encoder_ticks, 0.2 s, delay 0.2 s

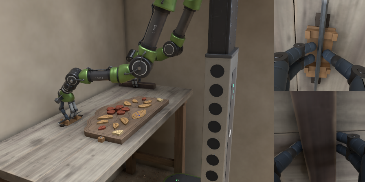R joints 12 17 66 -40 -76 -97, 561 -391 18, 0 -1 -100, -5 100 -1, 53, tips 0 -35 146, 12 35 147, -12 35 147. L joints 15 14 73 14 -49 159, 600 344 24, 0 0 -100, 100 0 0, 11, tips 0 14 145, 12 -14 147, -12 -14 147. Torso joints 730. Base. Camera -341 1357 560, 44 -85 -29, -89 -45 -3
2181,2247,2804,1591,1186,943,53,0,-35,146,12,35,147,-12,35,147,2224,2202,2880,2203,1496,3854,11,0,14,145,12,-14,147,-12,-14,147,730,0,0,2048

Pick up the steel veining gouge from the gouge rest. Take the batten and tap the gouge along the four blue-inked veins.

2181,2247,2800,1590,1188,945,32,0,-32,146,12,31,147,-12,31,147,2224,2202,2878,2203,1499,3854,0,0,11,146,12,-9,146,-12,-11,147,730,0,0,2048
